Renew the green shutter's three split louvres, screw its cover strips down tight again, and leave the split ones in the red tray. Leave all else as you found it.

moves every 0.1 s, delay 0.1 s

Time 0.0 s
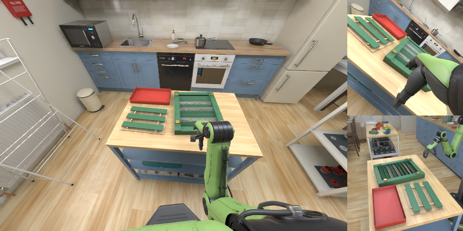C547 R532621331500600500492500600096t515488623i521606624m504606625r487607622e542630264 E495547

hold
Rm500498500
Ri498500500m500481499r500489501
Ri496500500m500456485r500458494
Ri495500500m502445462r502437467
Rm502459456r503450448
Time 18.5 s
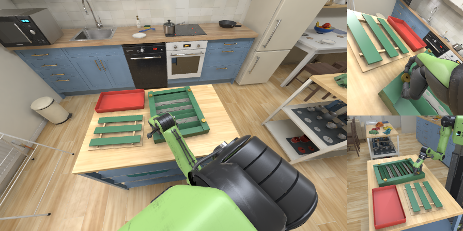C552 R475645341500600500445500583015t516527606i519568608m506545572r490541564e529631271 E465552

Rt503504499i499494499
Rt501507499i501492499
Rt499506499
Rt498505499i501494498
Rt497505498
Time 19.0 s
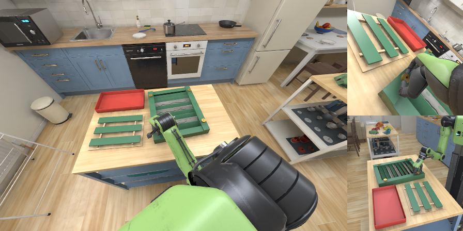C552 R475645341500600500445500583010t518529607i518564609m506545572r490541564e528631271 E465552

Rt496506498i503494497
Rt495506498i504494497
Rt495507498i505493497
Rt495508498i504493498
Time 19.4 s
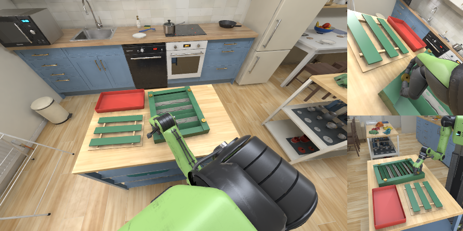C552 R475645341500600500445500583010t514530607i521564608m506545572r490541564e529632271 E465552

Rt496508498i503492498
Rt497509498
Rt497502500i503498500
Rt496499500i503502500
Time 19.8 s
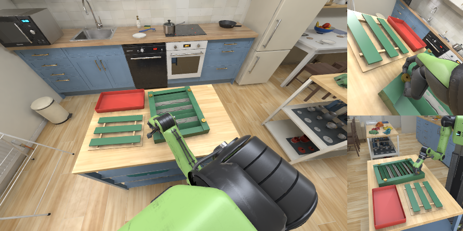C552 R475645341500600500445500583005t507533607i528560608m506545572r490541564e529632271 E465552

Rt496497500i503503500
Rt500497500i501504500
Rt507496500i495506500
Rt512496500i489506500
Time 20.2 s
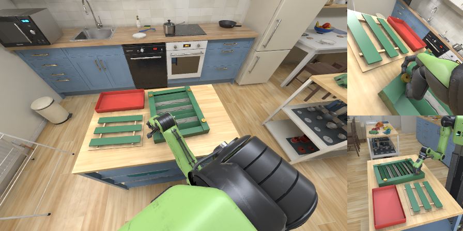C552 R475645341500600500445500583010t504530607i530564608m506545572r490541564e529631271 E465552

Rt514497500i488504500
Rt509500499i492500499
Rt504503499i497495499
Rt500506499i500492499
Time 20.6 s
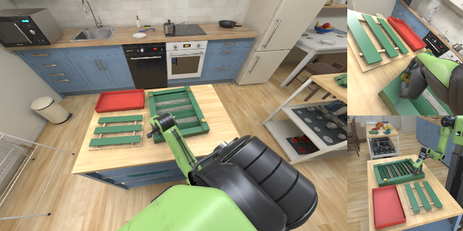C552 R475645341500600500445500583015t519527606i517568608m506545572r490541564e529631271 E465552

Rt500507499i501492499
Rt499506499
Rt498505498i502494498
Rt496505498i503494498
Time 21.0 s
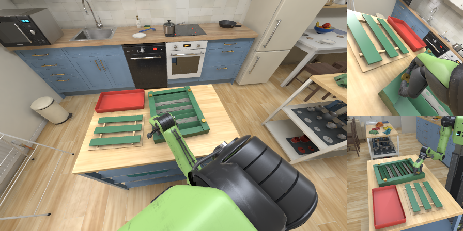C552 R475645341500600500445500583010t518529607i518564609m506545572r490541564e528631271 E465552

Rt495506498i504494498
Rt495507498i504493497
Rt495508498i504493498
Rt496508498i503493498
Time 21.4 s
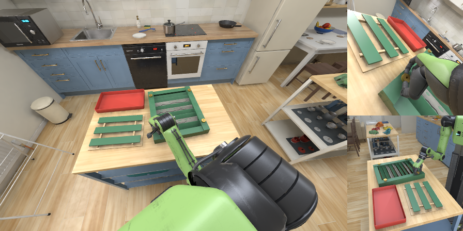C552 R475645341500600500445500583009t512530607i523563608m506545572r490541564e529632271 E465552

Rt497509498i502493498
Ri501493498
Rt496500500i503500500
Rt495497500i503504500
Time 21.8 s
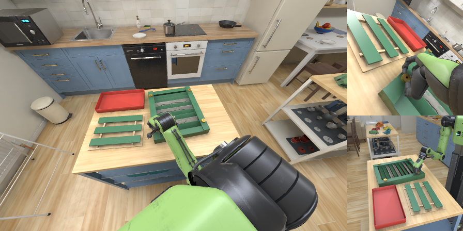C552 R475645341500600500445500583004t507533607i529559608m506545572r490541564e529632271 E465552

Rt498497500
Rt504496500i497506500
Rt511496500i491505500
Rt514496500i487504500
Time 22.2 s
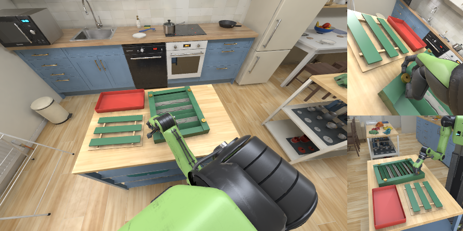C552 R475645341500600500445500583011t506529607i529565608m506545572r490541564e529631271 E465552

Rt511499500
Rt506502499i496498499
Rt502505499i500494499
Rt500507498i501491498
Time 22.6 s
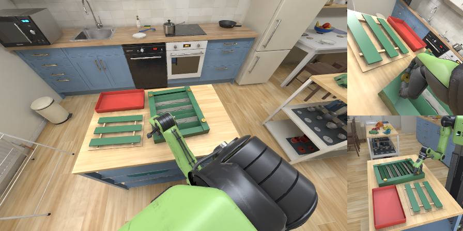C552 R475645341500600500445500583013t519528606i518567608m506545572r490541564e529631271 E465552

Rt498506499
hold
Rt497505498i502494498
Rt496505498i503494498
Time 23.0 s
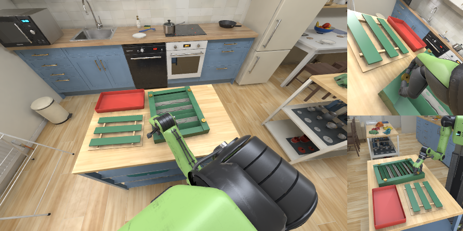C552 R475645341500600500445500583010t518530607i518564608m506545572r490541564e529631271 E465552

Rt495506498i505494498
Rt494507498i504493498
Rt495508498i504493498
Rt496509498i502493498
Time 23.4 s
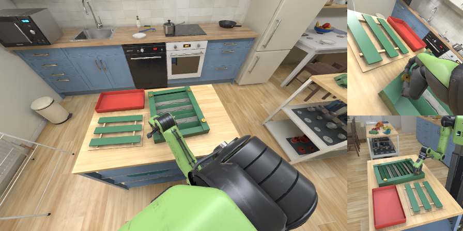C552 R475645341500600500445500583008t511530607i524562608m506545572r490541564e529632271 E465552

Ri502493498
Rt497502500i503499500
Rt496498500i504502500
Ri502504500
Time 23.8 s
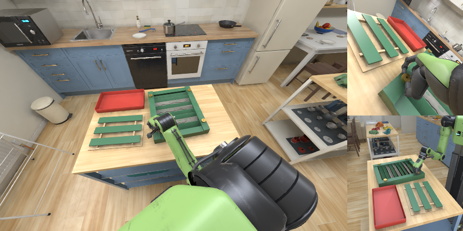C552 R475645341500600500445500583005t506533607i529560608m506545572r490541564e529632271 E465552

Rt501497500i499505500
Rt507496500i493506500
Rt512496500i488505500
Rt513497500i489503500
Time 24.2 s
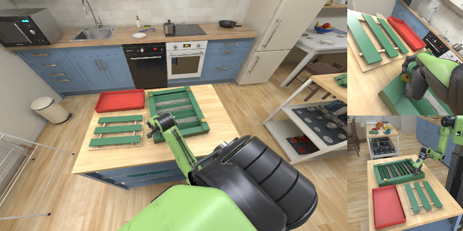C552 R475645341500600500445500583012t509528607i526567608m506545572r490541564e529631271 E465552

Rt508500499i493499499
Rt504504499i498495499
Rt501507498i501492498
Rt499506499i501492499
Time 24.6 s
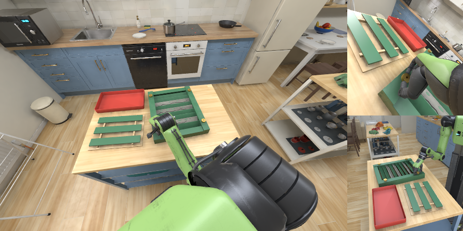C552 R475645341500600500445500583012t519528606i517565608m506545572r490541564e529631271 E465552

Rt498505499
R499500500t497505498i501494498
R500501500t496506498i503494498
Rt496506498i505494498
